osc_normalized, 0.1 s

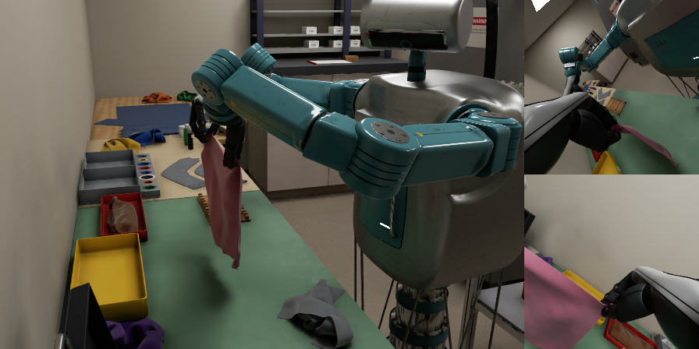R 502 -180 304, 20 17 -96, 98 0 21, 0, tips 14 41 125, 24 50 125, 4 51 126. L 493 50 308, 5 -17 -98, 38 91 -14, 0, tips 15 -43 122, 21 -54 125, 5 -52 124. Base. Camera 704 983 589, -27 -91 -31, -96 28 0

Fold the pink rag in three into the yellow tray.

[0.003, 0.000, 0.003, 0.000, 0.000, 0.000, 0.99, 0.000, 0.000, 0.000, 0.000, 0.000, 0.000, 0.000, 0.000, 0.000, 0.004, 0.000, 0.000, 0.000, 0.000, 0.000, 1.00, 0.000, 0.000, 0.000, 0.000, 0.000, 0.000, 0.000, 0.000, 0.000, 0.000, 0.000, 0.000]
